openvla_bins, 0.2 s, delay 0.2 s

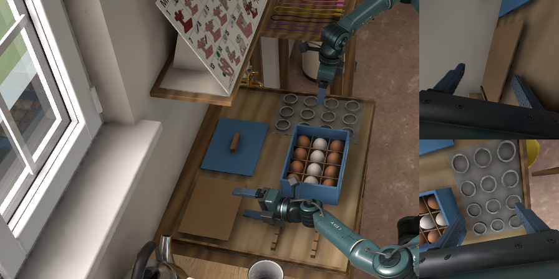R 349 -155 1878, -2 66 75, 28 -72 63, 92. L 93 178 1706, -84 -7 53, 34 69 64, 86. Base. Camera 1428, -11 -68 -72

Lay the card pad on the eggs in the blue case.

128 128 128 128 128 128 214 127 128 128 128 128 128 200 128 128 128
